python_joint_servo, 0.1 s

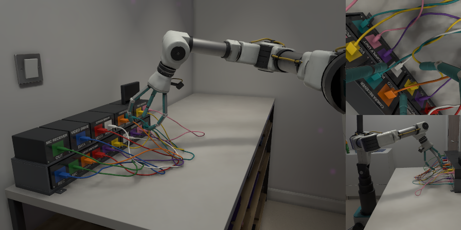R joints 106 63 -88 98 -105 77 106, 677 -315 119, 49 -5 -87, -30 93 -23, 70, tips 0 -41 199, 36 20 199, -36 21 200. Torso joints 246. Base. Camera 199 548 393, 37 -89 -25, -93 -38 -1
arm.servo_j([1.850, 1.091, -1.537, 1.718, -1.835, 1.343, 1.852])
arm.gripper.move(0.070)
arm.move_thumb(0.000, -0.041, 0.199)
arm.move_index(0.036, 0.020, 0.199)
arm.move_middle(-0.036, 0.021, 0.200)
torso.move(0.246)
base.move(0.000, 0.000, 0.000)

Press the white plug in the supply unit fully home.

arm.servo_j([1.817, 1.087, -1.546, 1.705, -1.857, 1.308, 1.857])
arm.gripper.move(0.044)
arm.move_thumb(0.000, -0.026, 0.196)
arm.move_index(0.017, 0.009, 0.195)
arm.move_middle(-0.017, 0.010, 0.196)
